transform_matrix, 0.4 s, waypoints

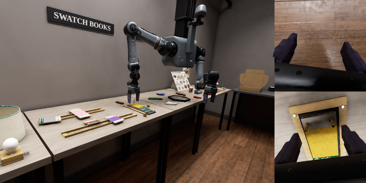R 8 -520 57, 0 0 -100, -23 97 0, 86. L 390 -44 102, 0 0 -100, 0 100 0, 94. Base. Camera 1028 -1175 382, -81 55 -20, 55 83 6
right matrix: -0.974 -0.226 0.002 0.008 -0.226 0.974 0.004 -0.520 -0.003 0.004 -1.000 0.057; gripper: 0.086
left matrix: -1.000 0.000 0.000 0.390 0.000 1.000 0.000 -0.044 0.000 0.000 -1.000 0.102; gripper: 0.094
base: 0.000 0.000 0.000

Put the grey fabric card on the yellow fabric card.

right matrix: -0.679 -0.734 0.002 0.008 -0.734 0.679 -0.002 -0.554 0.000 -0.003 -1.000 0.097
left matrix: -1.000 0.000 0.000 0.389 0.000 1.000 0.000 -0.044 0.000 0.000 -1.000 0.102
